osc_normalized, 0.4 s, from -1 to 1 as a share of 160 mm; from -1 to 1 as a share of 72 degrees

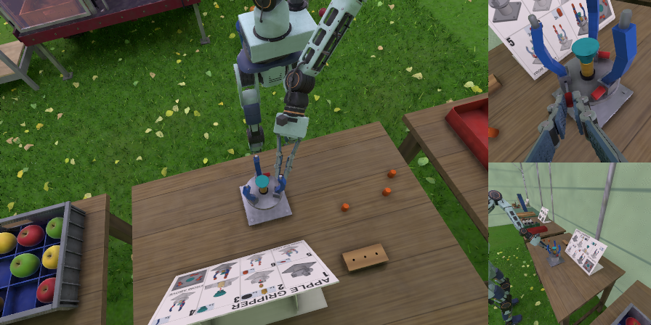R 583 -135 966, 64 -40 -66, -52 -85 1, 13. Base. Camera 958 -258 1725, -51 2 -86, 23 96 -12

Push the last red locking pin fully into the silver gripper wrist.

[0.101, -0.063, 0.002, 0.000, -0.001, -0.004, 1.00, 0.000, 0.000, 0.000]
